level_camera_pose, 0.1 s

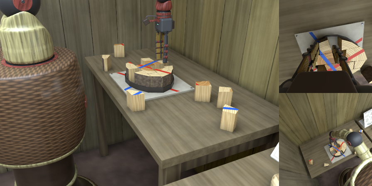R 103 389 1164, 0 100 -1, 27 -1 -96, 48. Base. Camera 497, -1 44 90, 100 1 0
R526597541500600499527499404048 B500500500

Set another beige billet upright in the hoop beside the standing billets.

R530592535500600499531499405048
